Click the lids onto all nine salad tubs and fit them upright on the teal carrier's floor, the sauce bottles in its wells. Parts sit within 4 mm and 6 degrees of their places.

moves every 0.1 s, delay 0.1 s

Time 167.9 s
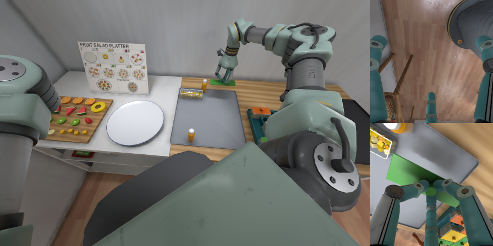C556 R558614405500600499599500488010t500487646i510506646m488507646e587544341 L383583242500600500586500551142t500582647i571459647m429459647e425540293 E469554

R461497500500501500500
R450498501
R443499501500502500500
R440500500501502500500
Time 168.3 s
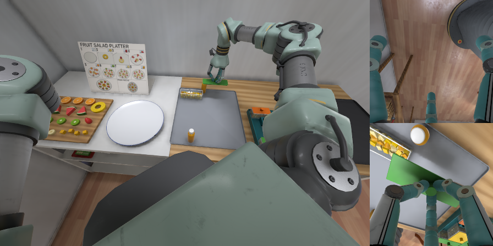C556 R542614406500600499599500487010t500487646i510506646m488507646e578544346 L383583242500600500586500551142t500582647i571459647m429459647e425540293 E469554

R441500500501502500500i474488482m525483481
R444502500
R451508500
R458516500501501500500
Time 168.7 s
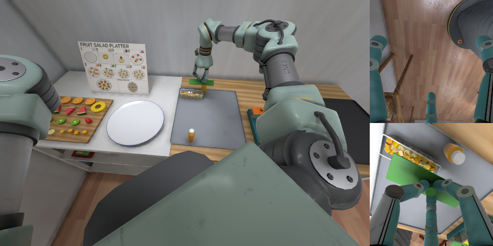C556 R523615407500600499599500485010t500487646i510506646m488507646e564544350 L383583242500600500586500551142t500582647i571459647m429459647e426540293 E469554

R469526499
R478530499
R488527498
R495519499
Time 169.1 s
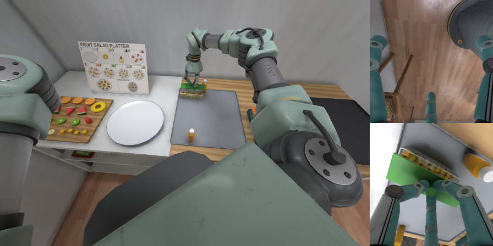C556 R514625407500600500599500485010t500487646i510506646m488507646e556550352 L383583242500600500586500551142t500582647i571459647m429459647e426540293 E469554

R499510498
hold
hold
hold
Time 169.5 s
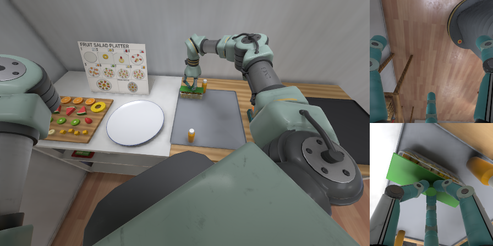C556 R513628407500600500599500485010t500487646i510506646m488507646e555552352 L383583242500600500586500551142t500582647i571459647m429459647e426540293 E469554

R500502499
R500507499
R500511499499499500500
R500512498
R500512498
